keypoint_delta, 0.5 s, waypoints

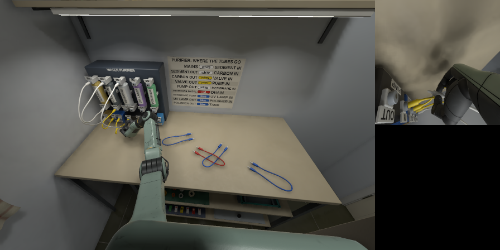R -436 617 651, -83 10 55, -30 75 -59, 0, tips 21 42 127, 25 67 130, 8 54 76, -13 52 68. Base. Head -86 43. Camera 690, 0 68 73, 100 0 0

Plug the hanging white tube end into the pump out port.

R558475508485527472500535483t507525486i506476483m500500500r500501500 B500500500
